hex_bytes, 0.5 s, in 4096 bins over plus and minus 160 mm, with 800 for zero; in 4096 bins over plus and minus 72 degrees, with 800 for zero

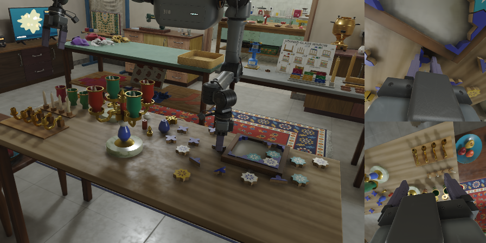R -549 248 1255, -13 95 -28, -86 3 51, 94. L 187 579 1028, 0 100 0, -15 0 -99, 29. Base. Camera 605, 2 42 91, 100 -6 0

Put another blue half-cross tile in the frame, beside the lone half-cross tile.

8008008008008008000008657D167380080081FBA7800800800
